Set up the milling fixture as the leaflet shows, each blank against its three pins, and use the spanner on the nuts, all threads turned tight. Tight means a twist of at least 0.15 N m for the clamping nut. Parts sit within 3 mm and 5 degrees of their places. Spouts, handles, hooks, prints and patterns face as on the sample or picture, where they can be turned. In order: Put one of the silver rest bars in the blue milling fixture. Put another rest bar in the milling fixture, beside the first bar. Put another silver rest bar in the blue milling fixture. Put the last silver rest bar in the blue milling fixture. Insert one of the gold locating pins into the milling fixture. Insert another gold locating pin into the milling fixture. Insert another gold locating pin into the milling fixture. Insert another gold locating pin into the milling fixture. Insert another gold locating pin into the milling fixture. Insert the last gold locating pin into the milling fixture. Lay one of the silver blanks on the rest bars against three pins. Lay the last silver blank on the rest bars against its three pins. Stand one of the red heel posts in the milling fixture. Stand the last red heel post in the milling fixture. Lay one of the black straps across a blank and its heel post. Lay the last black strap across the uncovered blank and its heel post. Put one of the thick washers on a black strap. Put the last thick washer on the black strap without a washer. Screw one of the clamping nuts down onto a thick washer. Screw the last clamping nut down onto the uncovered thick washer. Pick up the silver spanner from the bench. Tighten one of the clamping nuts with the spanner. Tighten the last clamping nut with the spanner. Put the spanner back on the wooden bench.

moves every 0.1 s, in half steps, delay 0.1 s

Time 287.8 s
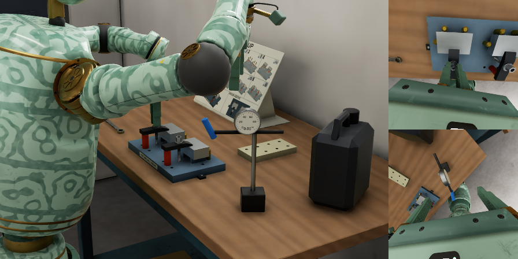C521 R523600584499600500487500401110e505576521 L471658679501600500525500403013e429610737

L500500498500610498500
L500500498500610500500e500542492
L500500498500612500500
L500500498500612500500
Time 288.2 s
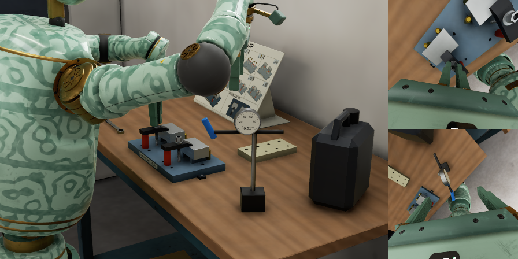C521 R523600584499600500487500401110e505576521 L471658679501600500448500415013e428618736

L499500496500604498500
L499500496500566498500
hold
hold
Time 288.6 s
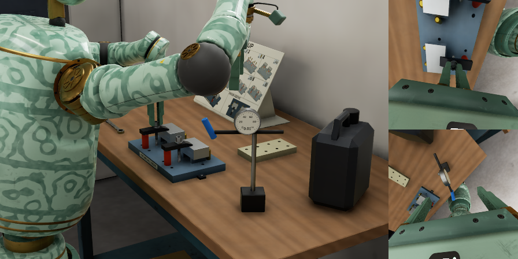C521 R523600585499600500487500401110e505576521 L472658679501600500409501459013e428624734

hold
L499500496498500500509
hold
hold
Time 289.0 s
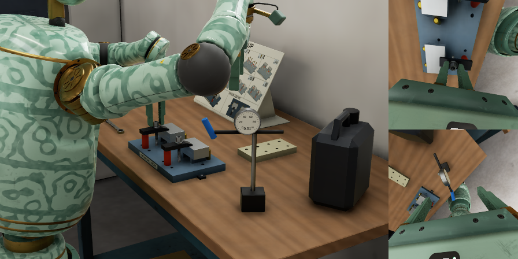C521 R523600584499600500487500401110e505576521 L472658679501600499409501460022e428624734

hold
L498498500500478500500
L498500500500440500500e499484504
L498500500500414500500
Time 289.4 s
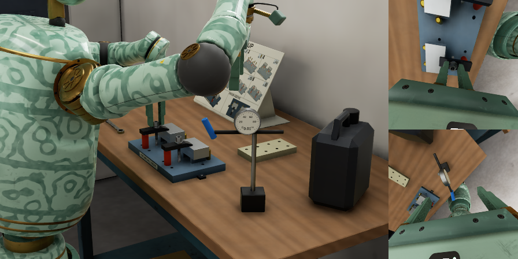C521 R523600584499600500487500401110e505576521 L472658679501600499414501449022e428624734

L498500500500406500500
L500498500500404500500
L500498500500404500500
L500498500500426500500e501480504
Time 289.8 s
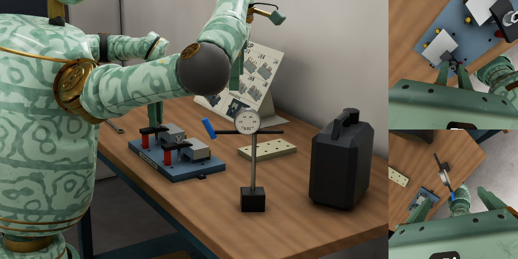C521 R523600584499600500487500401110e505576521 L472658679501600500466500406022e428618736

L498498500500462500500
hold
hold
L500500498500502500489
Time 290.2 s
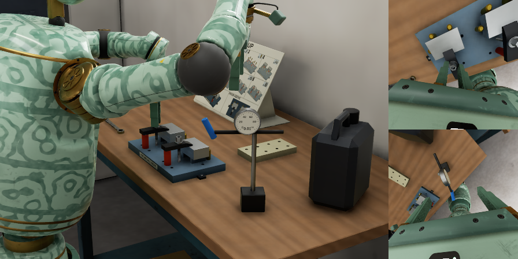C521 R523600584499600500487500401110e505575521 L471658679501600500491500400022e428615737

hold
hold
L500498498500500500497
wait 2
L500500498500544500500
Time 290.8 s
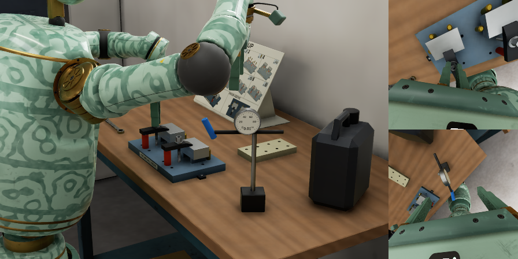C521 R523600585499600500487500401110e505575521 L472658679501600500490500400013e428615737

L500500498500586500500
L500500498500606500500
L500500498500608500500e500540490
L500500498500608500500
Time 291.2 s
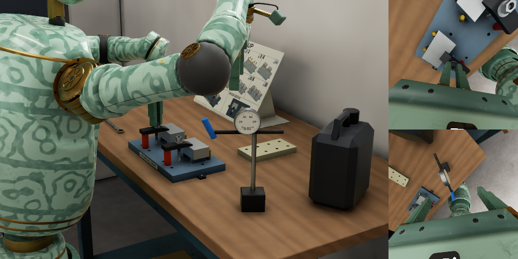C521 R523600584499600500487500401110e505575521 L472658679501600500437501422013e428619736

L499500496500602500500
L499500496498566500500
L499498496498526500500
hold
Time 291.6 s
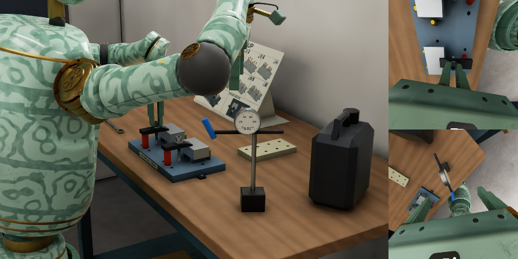C521 R523600585499600500487500401110e505576521 L472659679501600500405501469013e428625734

hold
L499498496500500500510
hold
hold
L498500500
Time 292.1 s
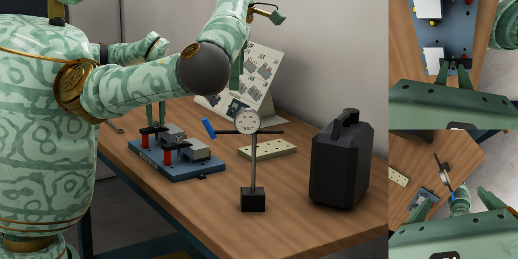C521 R523600584499600500487500401110e505576521 L472658679501600500405501469023e429625733

L498488500
L498468500
L493460505500492498500
L485472517500478500500
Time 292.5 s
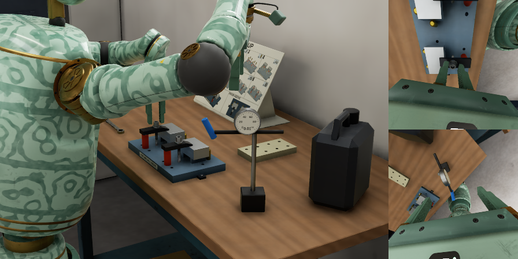C521 R523600585499600500487500401110e505576521 L471656679501600500405501469023e429622734

L480486524498466500500
L479492526498462500500
L478492524500460500500e471488520
L478492524500460500500
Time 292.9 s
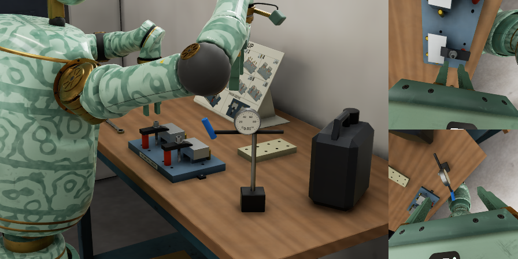C521 R523600585499600500487500401110e505576521 L468652683502600499413501450023e424617739

L480492524500462500500
L481492526500462502500
L479494526500462502500
L479494526500460500500
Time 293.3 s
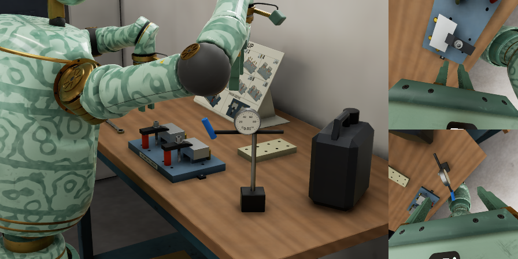C521 R523600584499600500487500401110e505576521 L464650688501600499431500428023e418614743

L479494526500460500500
L478494524500462500500
L480494524500462500500
L481494526500462500500
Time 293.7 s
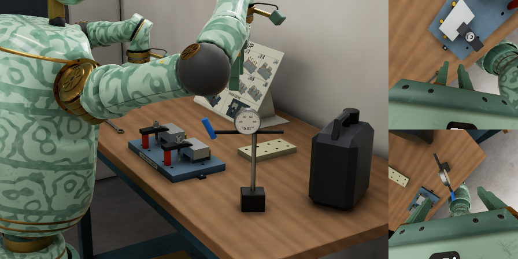C521 R523600584499600500487500401110e505576521 L459649694502600499454500411023e410610746

L479496526500462502512
L479496526500462502500
L479496526500460500500
L481498526500460500500
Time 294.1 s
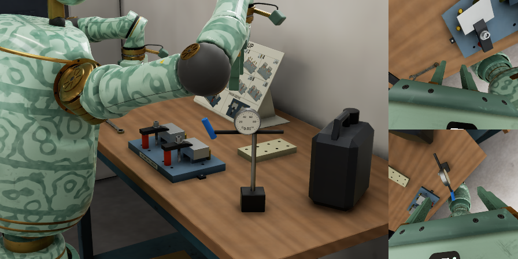C521 R523600584499600500487500401110e505576521 L455648699501600500481500402035e403607748

L481498528500462500500
L481498528500462500500
L479500526500462500500
L479500526500462500500
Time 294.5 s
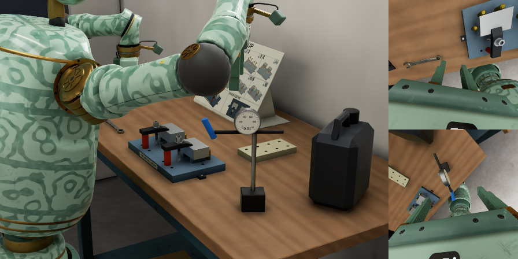C521 R523600584499600500487500401110e505576521 L451648705502600499510499401035e394605750

L484500521500470502500
hold
L498500502500496500500
hold
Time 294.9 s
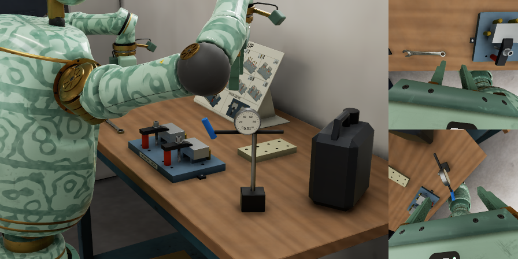C521 R523600584499600500487500401110e505576521 L448648710501600500530499405035e388604750

hold
L492500510500484500500
L486502521500468500500
L481502528500462500500
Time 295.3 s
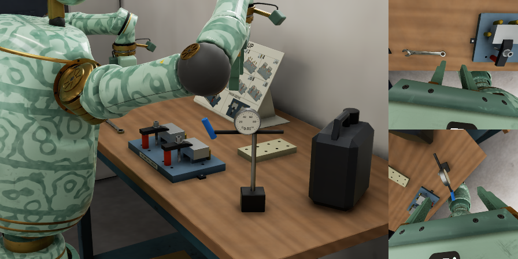C521 R523600584499600500487500401110e505576521 L448648710502600499535499406035e387604750

L481502528500462500500
L481502528500462500500
L481504528500462502500
L481506528500460502500
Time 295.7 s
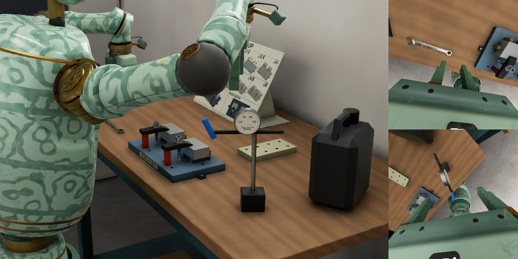C521 R523600584499600500487500401110e505576521 L444649716502600500559499419035e379603750

L482506526500460500500
L482506526502462500500
L481506526500462500500
L481508526500462500500
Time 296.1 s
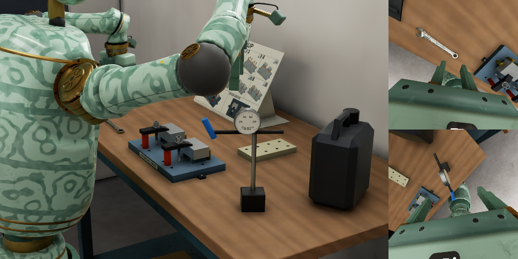C521 R523600584499600500487500401110e505576521 L440650722501600500580499440035e372603749

L481508528500462500500
L482508526500462500500
L482510526500462502500
L482510526500460502500
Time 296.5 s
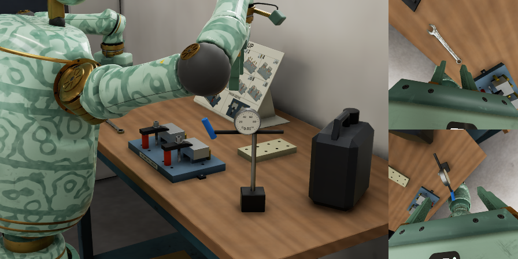C521 R523600584499600500487500401110e505576521 L436652728502600500593498464035e366603748

L482510526500460500500
L480512524500462500500
L480514524500462500500
L482516522500462500500
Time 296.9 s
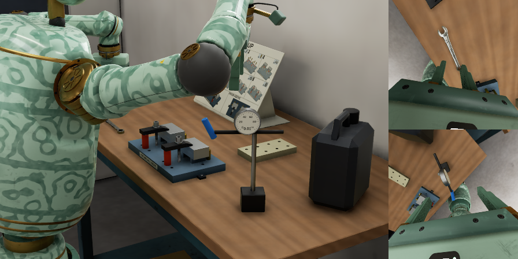C521 R523600584499600500487500401110e505576521 L433655733501600500600499492035e361602746

L483518519502462500500
L485522517502462500500
L487524517500460500500
L488528514500462500500
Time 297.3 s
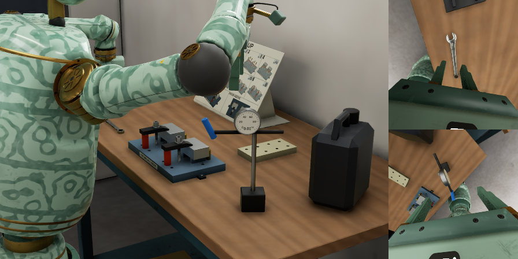C521 R523600584499600500487500401110e505576521 L429659738501600500598499521035e356602744

L492530510500464500500
L493532505500470500500
L494530503500478500500
L498520500
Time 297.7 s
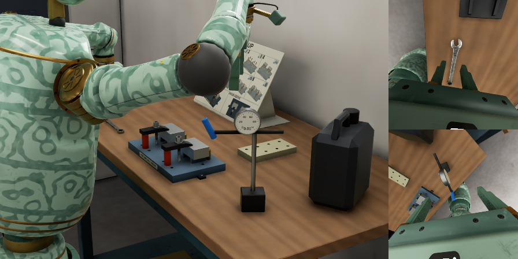C521 R523600584499600500487500401110e505576521 L427665740501600500589499545035e355603744

hold
L500500500500500500500
hold
L500500500
L500512502
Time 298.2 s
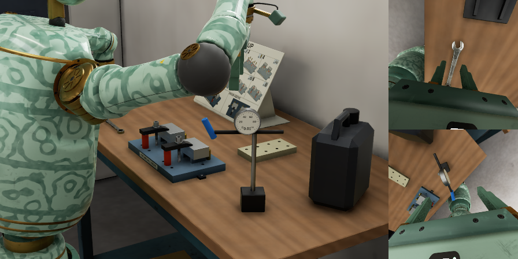C521 R523600584499600500487500401110e505576521 L427668740501600500587499550035e355603744

L503526506502502502500
L503536506
L502540502
L500536502
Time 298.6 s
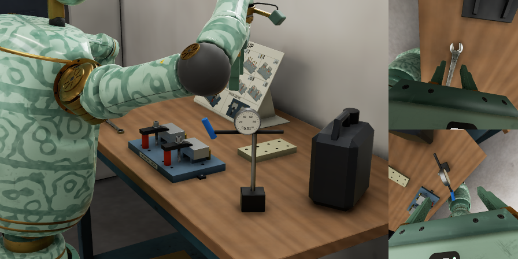C521 R523600585499600500487500401110e505576521 L428674741500600501587499549035e357604744

L500530500
L500516498
hold
hold
